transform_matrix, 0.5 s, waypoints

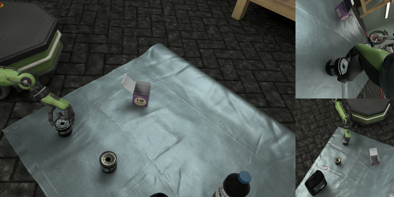R 368 -404 73, 6 -45 -89, 99 14 0, 42, tips 15 8 124, 15 86 125, 6 44 74, -10 40 66. Camera 664 -1007 930, 6 67 -74, 100 2 9
matrix: -0.122 0.991 0.060 0.368 0.884 0.137 -0.448 -0.404 -0.452 -0.002 -0.892 0.073; gripper: 0.042; thumb: 0.015 0.008 0.124; index: 0.015 0.086 0.125; middle: 0.006 0.044 0.074; ring: -0.010 0.040 0.066

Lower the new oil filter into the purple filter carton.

matrix: -0.116 0.992 0.055 0.368 0.885 0.128 -0.447 -0.404 -0.450 -0.003 -0.893 0.074; gripper: 0.026; thumb: 0.016 0.031 0.122; index: 0.017 0.062 0.123; middle: 0.006 0.044 0.069; ring: -0.010 0.040 0.061
